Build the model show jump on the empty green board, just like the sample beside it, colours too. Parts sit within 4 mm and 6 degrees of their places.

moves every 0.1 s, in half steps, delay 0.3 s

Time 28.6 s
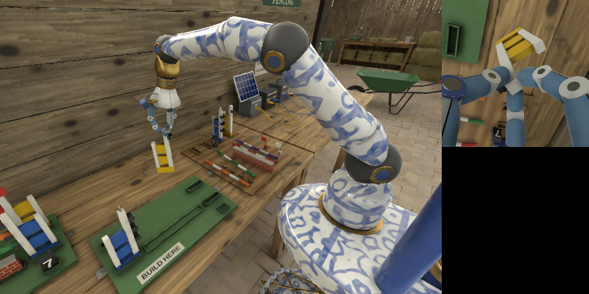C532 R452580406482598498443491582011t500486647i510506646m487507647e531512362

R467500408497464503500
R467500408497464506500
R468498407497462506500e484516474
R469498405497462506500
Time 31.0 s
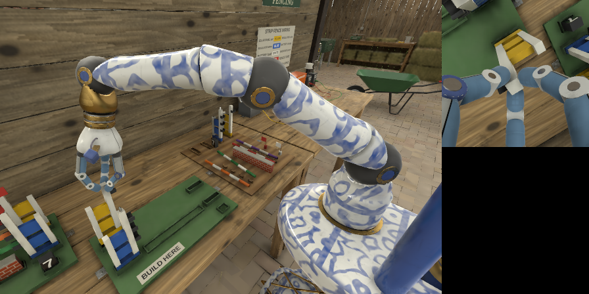C532 R429584346485597481403490524011t500486647i510506646m487507647e519525347

hold
hold
hold
hold
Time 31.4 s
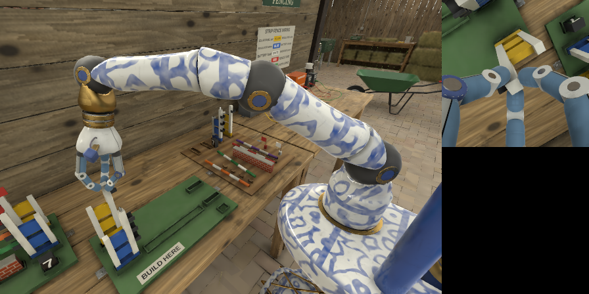C532 R429584346487597481403491523011t500486647i510506646m487507647e518526348

R499500499
R499504499501502501500
R501506499
R501506499
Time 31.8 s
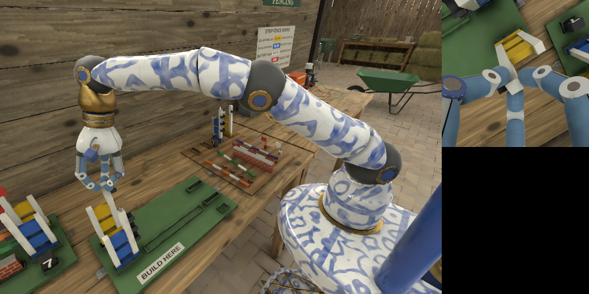C532 R429584346487597481403491523011t500486647i510506646m487507647e518526348

R500508500
R499510501
R500508500
R501510501
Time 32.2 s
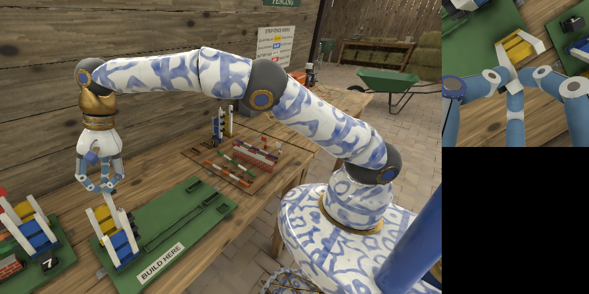C532 R429586346486597481403490524011t500486647i510506646m487507647e519526347

R500514500
R500496500
R500490500
hold
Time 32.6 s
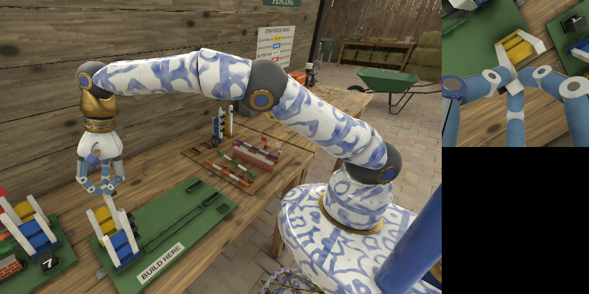C532 R429587346486597482403490524011t500486647i510506646m488508647e519526347

hold
hold
hold
R500494500
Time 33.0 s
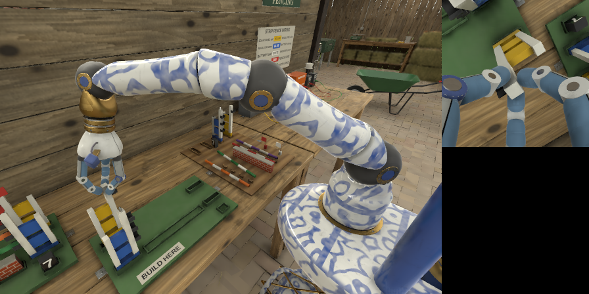C532 R429587346486597482403490524010t500486647i509505646m488508647e519526347

R500490500
R501492501
hold
hold
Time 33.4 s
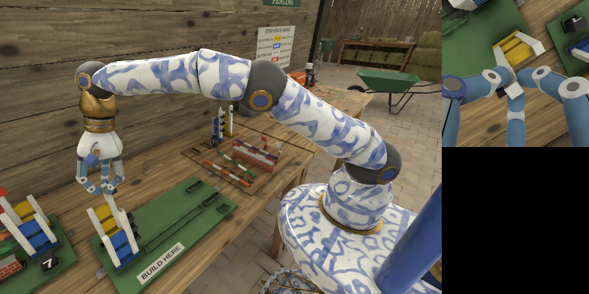C532 R429587346486597481403490524010t500486647i509505646m488508647e519526347

hold
R500498497497502503500
hold
R501498499497502503500
